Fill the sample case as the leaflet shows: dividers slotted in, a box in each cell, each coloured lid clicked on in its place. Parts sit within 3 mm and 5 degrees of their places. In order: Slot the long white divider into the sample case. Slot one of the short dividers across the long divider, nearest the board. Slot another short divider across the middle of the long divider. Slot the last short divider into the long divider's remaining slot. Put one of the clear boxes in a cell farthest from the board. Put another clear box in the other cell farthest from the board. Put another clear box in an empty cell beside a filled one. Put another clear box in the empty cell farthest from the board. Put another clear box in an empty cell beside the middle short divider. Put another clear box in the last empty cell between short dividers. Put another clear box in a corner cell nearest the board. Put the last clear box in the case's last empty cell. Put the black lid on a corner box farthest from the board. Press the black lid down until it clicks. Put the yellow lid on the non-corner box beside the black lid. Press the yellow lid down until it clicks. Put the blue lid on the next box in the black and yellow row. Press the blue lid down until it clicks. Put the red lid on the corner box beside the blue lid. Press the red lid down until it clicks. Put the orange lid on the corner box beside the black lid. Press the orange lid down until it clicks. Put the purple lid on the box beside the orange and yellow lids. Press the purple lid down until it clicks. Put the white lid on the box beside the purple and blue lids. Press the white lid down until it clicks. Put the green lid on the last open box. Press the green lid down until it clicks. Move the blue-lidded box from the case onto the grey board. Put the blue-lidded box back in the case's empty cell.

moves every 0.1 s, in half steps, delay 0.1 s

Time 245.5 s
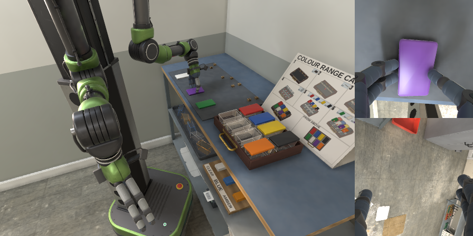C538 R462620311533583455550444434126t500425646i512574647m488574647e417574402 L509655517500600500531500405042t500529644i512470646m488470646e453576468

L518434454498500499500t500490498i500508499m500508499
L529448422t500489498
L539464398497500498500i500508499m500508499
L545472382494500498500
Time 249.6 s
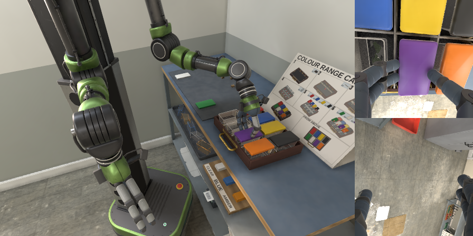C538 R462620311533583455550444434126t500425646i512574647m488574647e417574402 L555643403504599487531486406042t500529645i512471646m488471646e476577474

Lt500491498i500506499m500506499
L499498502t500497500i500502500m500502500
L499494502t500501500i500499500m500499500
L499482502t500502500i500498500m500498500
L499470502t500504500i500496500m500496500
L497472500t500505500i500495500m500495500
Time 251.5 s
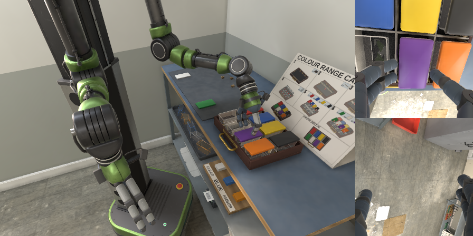C538 R462620311533583455550444434126t500425646i512574647m488574647e417574402 L555639402503599489531489406045t500531646i512470647m488469647e477577473

L499502494515500503500t500498499i500501500m500501500
L499504494515500503500t500498499i500501500m500501500
L498512496t500497500i500505500m500505500
L498522499t500497500i500502500m500502500
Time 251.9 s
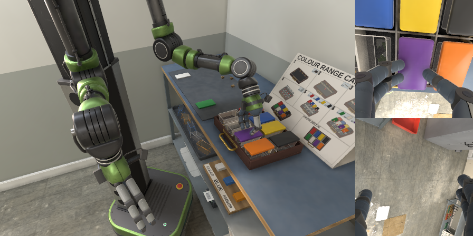C538 R462620311533583455550444434126t500425646i512574647m488574647e417574402 L555640401501600498532498405029t500523645i512477647m488477647e480576470

L499532502
L498534503i500501500m500501500
L496534505
L498532506
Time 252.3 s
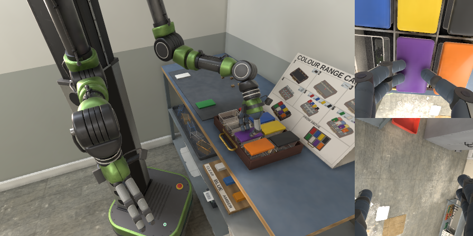C538 R462620311533583455550444434126t500425646i512574647m488574647e417574402 L555642401501600500532499405023t500519645i512479646m488479646e481575469

Lt500499500
hold
hold
L496500505t500501501i500500501m500500501
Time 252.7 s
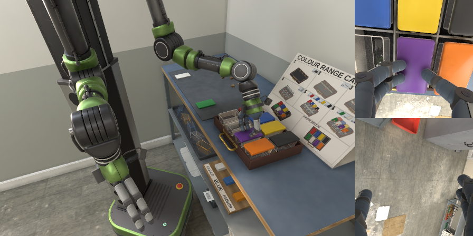C538 R461620312534583455550444434126t500425646i512574647m488574647e417574402 L555642401501600500532499405023t500520645i512480646m488479646e481575469

L497474508t500508501i500493501m500493501
L493460517t500516501i500485501m500485501
L489456532500500500500t500518500i500483500m500483500
L473472564502500501500
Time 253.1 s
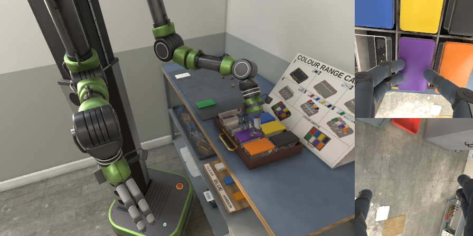C538 R462620311533583455550444434126t500425646i512574647m488574647e417574402 L555640401500600500531500405029t500523646i512477647m488477647e480576470

L460490597
L453502619503500502500t500502500
L453506626504500501500
L454508629
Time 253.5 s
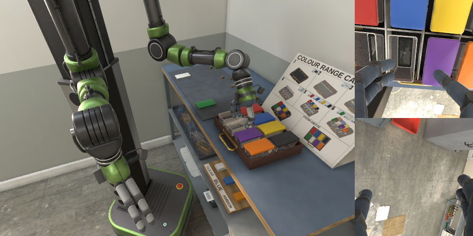C538 R462620311533583455550444434126t500425646i512574647m488574647e417574403 L549636415500600501531501405060t500539645i512463647m488462647e471578477

L452508628504500501500
L451508630506500502500
L449506629
L450506631506500502500
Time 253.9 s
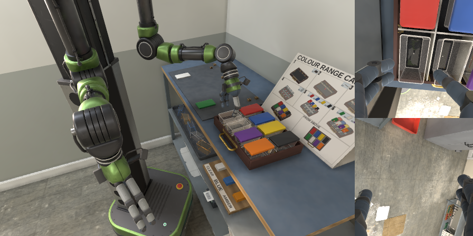C538 R462620311533583455550444434126t500425646i512574647m488574647e417574402 L542638437499600503531503405060t500539646i512462647m488462647e457578485

L451508630
L451508630506500502500
L451508630
L451508630506500502500
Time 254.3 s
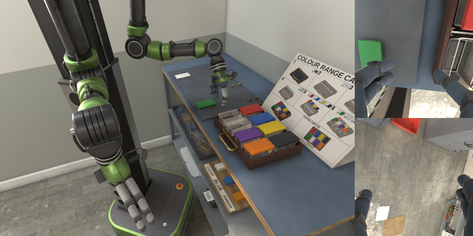C538 R462620311533583455550444434126t500425646i512574647m488574647e417574402 L533639459499600505531505405060t500539646i512462647m488462647e443576485

L451510630506500502500
L451510630506500502500
L451510630506500502500
L451508630506500502500
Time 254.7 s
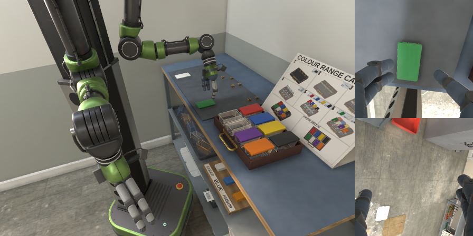C538 R462620311533583455550444434126t500425646i512574647m488574647e417574402 L525640481498600507531507405060t500539646i512462647m488462647e437574476

L452508631506500502500
L451510633508500503500
L451510633
L451508633508500503500
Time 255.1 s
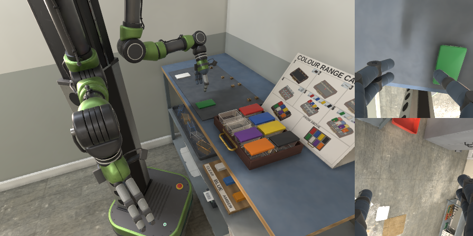C538 R462620311533583455550444434126t500425646i512574647m488574647e417574402 L517642502498600509531509406060t500539646i512462647m488462647e441574467

L451508633
L451508633506500505500
L451510633506500505500
L451508633511500505500
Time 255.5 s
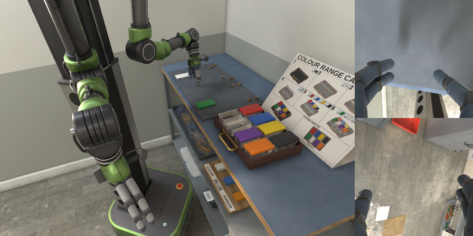C538 R462620311533583455550444434126t500425646i512574647m488574647e417574402 L508643524497599512531512406060t500539646i512462647m488462647e452576467

L451508633514500505500
L451508633514500505500
L451508633511500505500
L452506631
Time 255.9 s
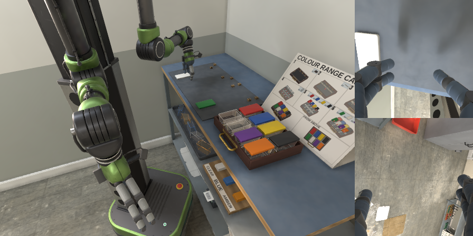C538 R462620311533583455550444434126t500425646i512574647m488574647e417574402 L500645546495598517531518407060t500539646i512462647m488462647e461578475

L454506625
L462504601499500502500
L473502572496500499500
L485500538496500499500
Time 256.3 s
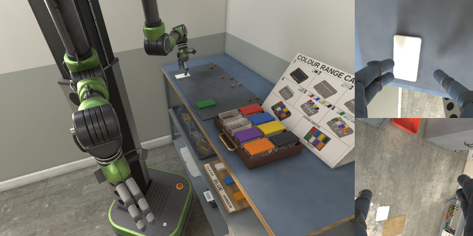C538 R462620312533583455550444434126t500425646i512574647m488574647e417574402 L492646566494598519531520407060t500539646i512462647m488462647e466578490

L493498517
hold
hold
hold
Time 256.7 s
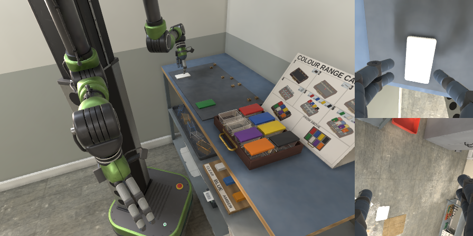C538 R462620312533583455550444434126t500425646i512574647m488574647e417574402 L491646571494598517531518407060t500539646i512462647m488462647e467577495

hold
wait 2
L500500497
hold
hold
